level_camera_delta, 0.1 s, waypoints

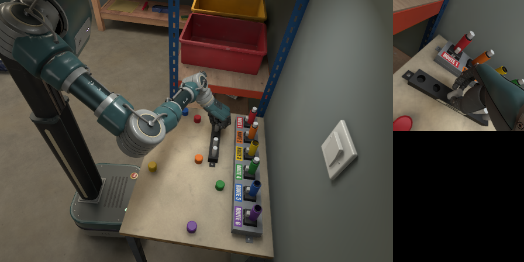R 137 725 678, 0 100 0, 99 0 -13, 14, tips 16 32 124, 24 61 125, 6 62 125, -10 41 66, -22 39 60. Base. Camera 786, 5 75 66, 100 -7 0

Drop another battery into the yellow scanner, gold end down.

R500500500500500500495t499503500i500497500m500498500r500500500l500500500 B499500500
